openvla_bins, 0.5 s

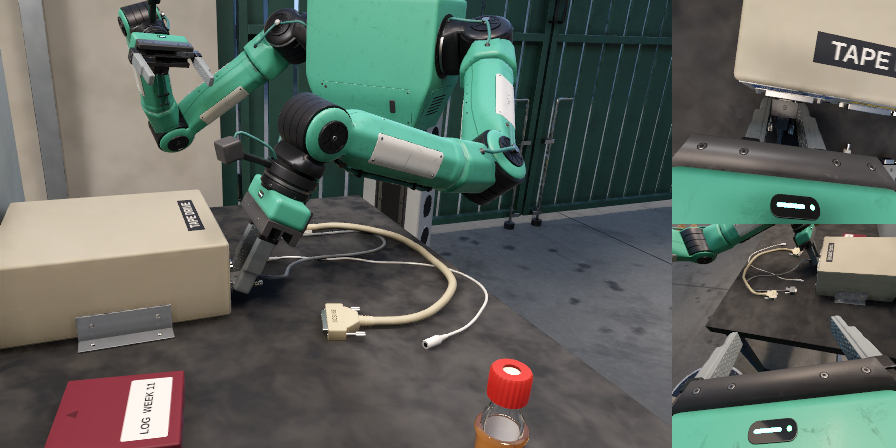R -297 -278 1073, 53 69 -49, -76 13 -63, 110. L -121 65 713, -46 87 16, -36 -34 87, 31. Camera 351, 4 -94 -35

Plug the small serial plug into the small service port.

127 128 128 128 128 128 255 134 128 131 128 128 128 0
